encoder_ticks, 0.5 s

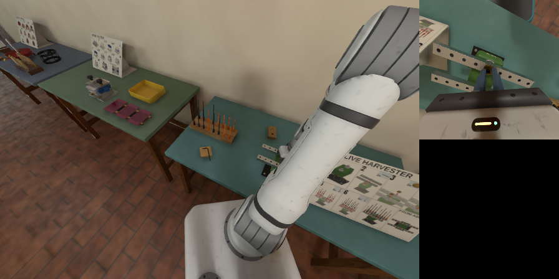R joints 45 20 137 -1 22 144, 311 -256 165, 1 -1 -100, 15 99 -1, 13. Torso joints 543. Base. Camera 0 140 808, 61 -7 -79, -12 -99 0
2565,2280,3603,2041,2299,3685,13,543,0,0,2048

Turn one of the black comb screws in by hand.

2564,2291,3584,2044,2312,3684,12,543,0,0,2048
